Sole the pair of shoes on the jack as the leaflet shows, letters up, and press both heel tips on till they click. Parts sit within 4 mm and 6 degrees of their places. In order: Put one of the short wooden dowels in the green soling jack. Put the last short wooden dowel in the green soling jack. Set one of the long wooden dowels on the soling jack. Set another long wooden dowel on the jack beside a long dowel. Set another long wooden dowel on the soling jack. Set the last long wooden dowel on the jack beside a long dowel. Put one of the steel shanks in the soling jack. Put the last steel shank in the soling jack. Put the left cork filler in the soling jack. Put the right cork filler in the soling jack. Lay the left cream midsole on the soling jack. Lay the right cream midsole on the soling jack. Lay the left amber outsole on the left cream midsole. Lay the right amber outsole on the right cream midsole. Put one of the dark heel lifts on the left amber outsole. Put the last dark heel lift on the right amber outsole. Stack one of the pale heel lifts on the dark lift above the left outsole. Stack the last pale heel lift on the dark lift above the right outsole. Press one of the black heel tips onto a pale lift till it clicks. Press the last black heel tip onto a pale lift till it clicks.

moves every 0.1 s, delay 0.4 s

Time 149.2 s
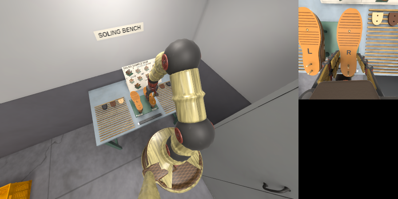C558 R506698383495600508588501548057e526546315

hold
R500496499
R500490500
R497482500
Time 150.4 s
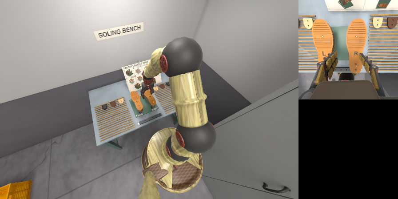C558 R496688383496600509590500543075e524542310

R468504500499518501500
R464505499499518501500
R462506499499517501500
R463506500499517501500
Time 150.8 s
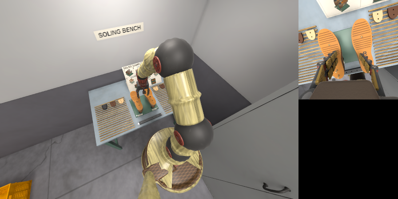C558 R486688383497600508598502519075e519544311

R463505500499518501500
R463505500499518501500
R463505500499518501500
R463505500499517501500
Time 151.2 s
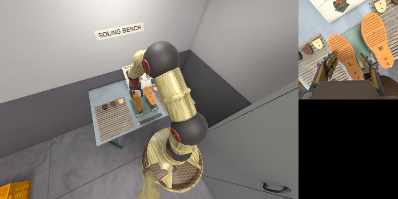C558 R471691383498600507600502493075e512547314

R463505500499517501500
R462506499499518501500
R462506500500518501500
R463505500500518501500
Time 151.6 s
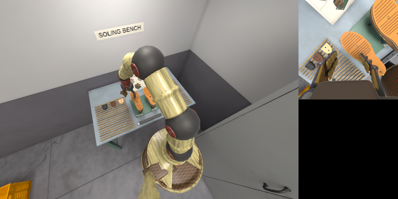C558 R455694383500600505594502467075e502552317

R463505500499517502500
R463505500499517502500
R467506500500518501500
R471506499500518501500
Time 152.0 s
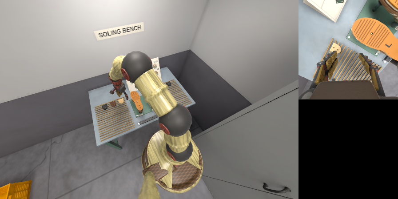C558 R439697383501600504583502444075e493559320

R476506499499518501500
R481506499499517501500
R482509499499515501500
R481514500500513501500
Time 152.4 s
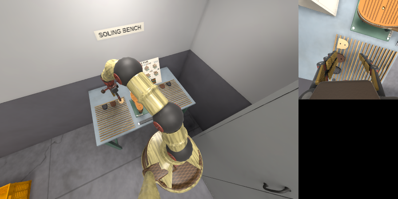C558 R424700384501600503565501424075e484566322

R477527500500508501500
R475539500
R481544499
R490540499
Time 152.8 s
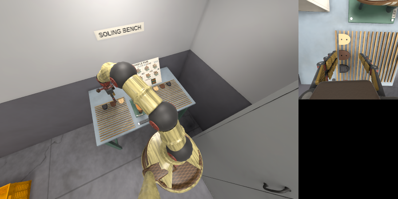C558 R415704384501600501546500411075e477572324

R497530499
R500519499
R502508499
hold
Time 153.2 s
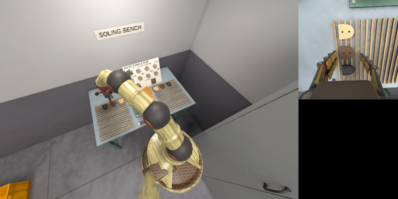C558 R406720384501600500541500409075e470585327

R501498500
hold
hold
hold
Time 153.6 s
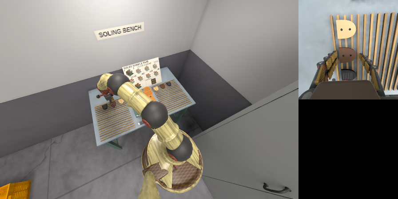C558 R405728383500600501542500409075e467592329

hold
hold
hold
R502498500
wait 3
R501501499
R501505499
R501508500
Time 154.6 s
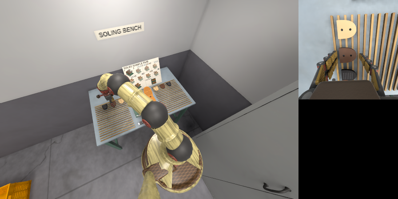C558 R405728384500600501542501409075e467592329

R500506500500500501500
R500502500
hold
hold
R501498500500500500482
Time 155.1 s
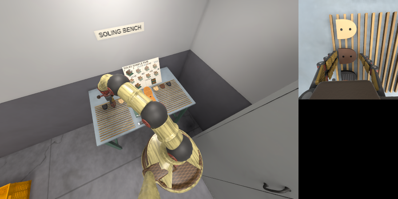C558 R405731384500600501542500409075e466594329

hold
hold
R502498499
hold
hold
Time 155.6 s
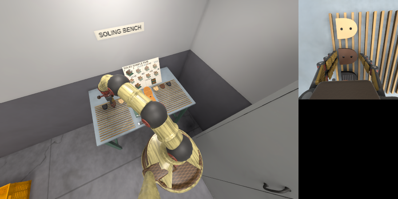C558 R405732384500600501542501409075e466595330

hold
hold
hold
hold
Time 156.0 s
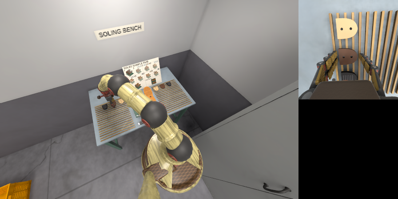C558 R405732384500600501542501409075e466595330

R501497499500500500494
R501491499
R502482499
R507470498
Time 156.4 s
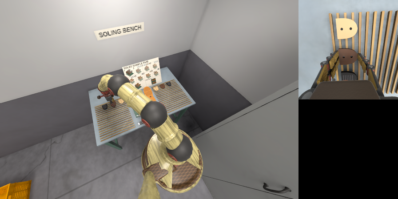C558 R405732384500600501542501409063e466595330

R514462495
R525459492
R534461489
R542466486
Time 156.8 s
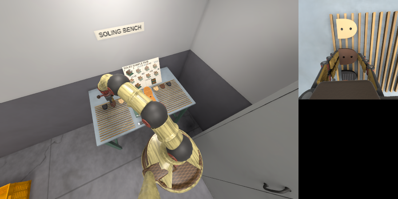C558 R405729384500600501542501409062e467592329

R545471484499499499500
R547474484
R548475484499499499500
R548476484499499499500
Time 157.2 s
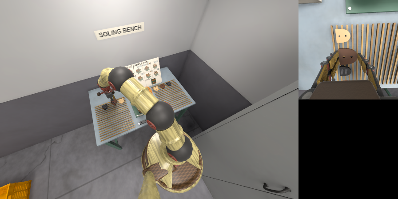C558 R414713381499600501542502409062e475577325

R549476484
R548476483499499499500
R549476483
R548476484500499499500
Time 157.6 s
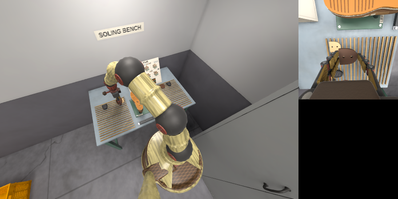C558 R432703375499600501543501410062e487562319

R549477484500499499500
R549479484499499499500
R548484484499499499500
R543495486
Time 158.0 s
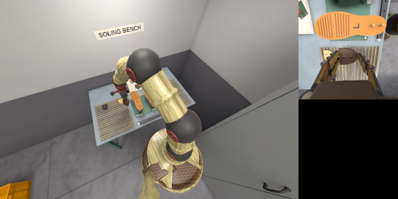C558 R451693368499600501544501410062e501550311

R535506488
R521513493
R509514497500499499500
R503509499
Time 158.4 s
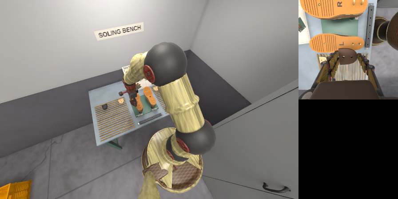C558 R471685362498600501545502411062e514541301

hold
hold
hold
hold
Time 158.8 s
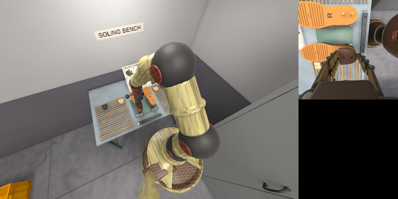C558 R480690359499600500545501411062e517541301

hold
hold
hold
hold
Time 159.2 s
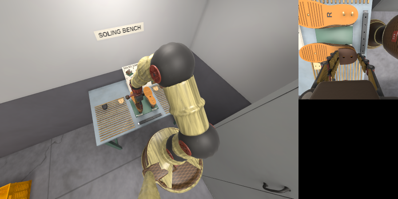C558 R480690359500600501546501411062e517541301

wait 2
R501502500
R502504499
R502505499499501500500
R502504499
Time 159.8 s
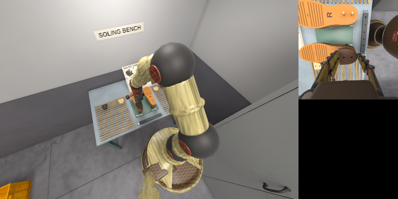C558 R480690359500600501546501411062e517541301

R502505499500503500500
R502506499501504500500
R501508499
R501508499500501500500
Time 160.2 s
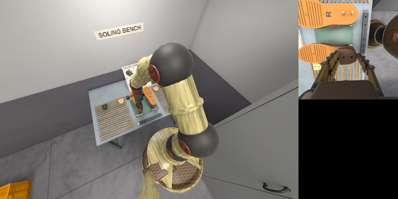C558 R480692359500600500545500411062e516542302

R501505500
hold
hold
R501500500500500500511
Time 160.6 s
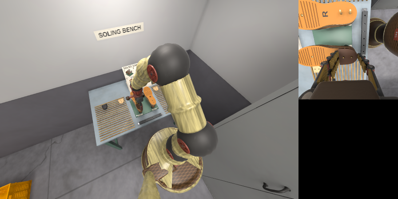C558 R480696358500600500542500409062e515543304

hold
hold
hold
hold
hold
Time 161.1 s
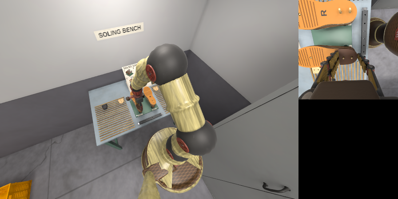C558 R480697359500600500541500409062e514544305

hold
hold
R501491500
R502483501
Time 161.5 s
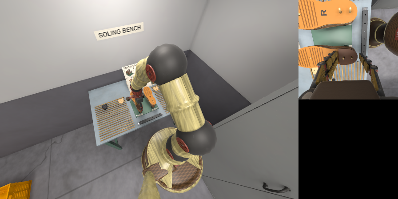C558 R480697359500600500541500409074e514544305

R507475508
R514473515
R521479528
R527489538
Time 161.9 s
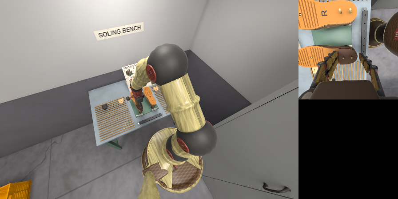C558 R480695358500600500541500409074e515544304

R530499543
R531505543500500500500
R531508542
R531508542
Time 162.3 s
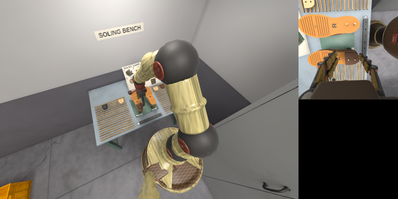C558 R486686368500600500541500409074e519541303

R531508542
R531509542
R531510542
R531509543
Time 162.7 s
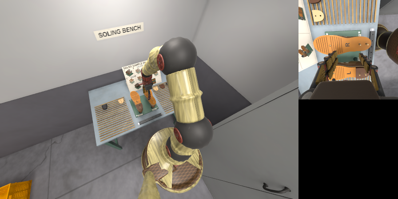C558 R499689385499600499541500409074e522544313

R531509542
R531509542
R530509542
R530509542
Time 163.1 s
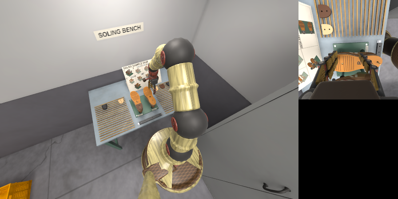C558 R511693403499600499541499409074e526551326

R530510542
R529512541502500500500
R527519538
R525526535
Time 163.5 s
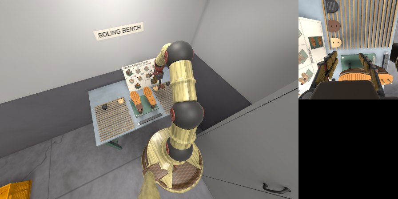C558 R524697421500600499541499409074e531560338

R520535528
R514541521
R508542512
R504538506
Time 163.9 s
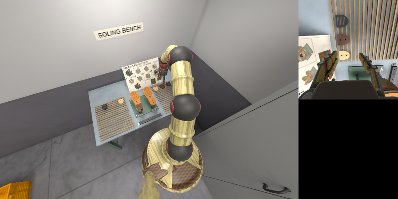C558 R536704437499600500541500409074e537571350

R501528501
R500518499
R499508499
R499502498
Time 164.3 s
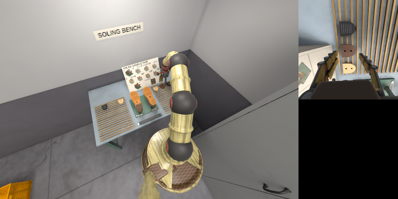C558 R542721446499600500541500409074e540587360

hold
hold
hold
hold
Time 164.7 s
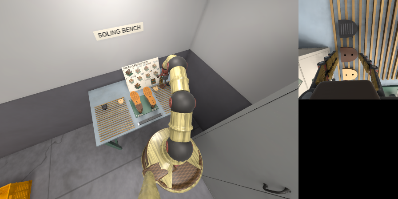C558 R542728446500600500541500409074e541593363

hold
R498498498
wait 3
R501501497
R503505496500500499500
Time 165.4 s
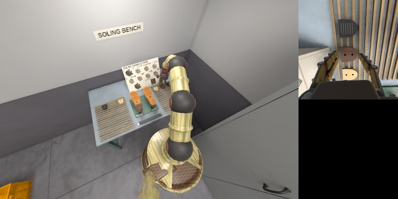C558 R542728446500600501541501409074e540593363

R503508496
R501507498
hold
R499500499
hold
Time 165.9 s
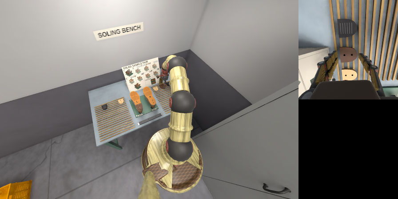C558 R542729445500600501541500409074e541594363

hold
R500498499500500500484
hold
hold
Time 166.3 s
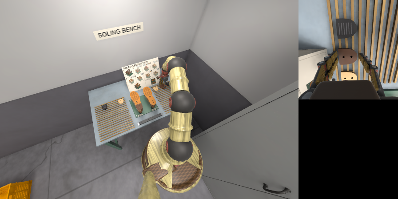C558 R543732445500600500541500409074e541595363

hold
hold
hold
hold
R499498498500500500494
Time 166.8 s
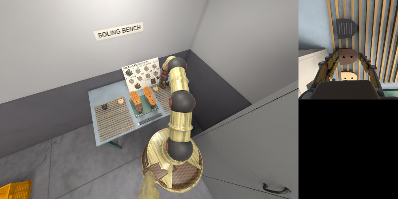C558 R543732445500600500541500409066e541596363

R499497498
R500490498
R500481498
R497470494
R494462487
R490459476
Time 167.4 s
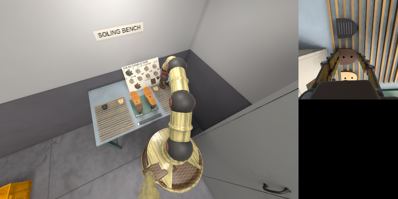C558 R543732445500600500541500409062e540595363

R486461466
R483466458
R481470456
R480474454
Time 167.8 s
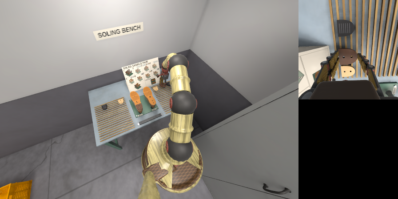C558 R542722443500600501541501409062e540587359

R480476454
R480477452
R480476452
R480476452
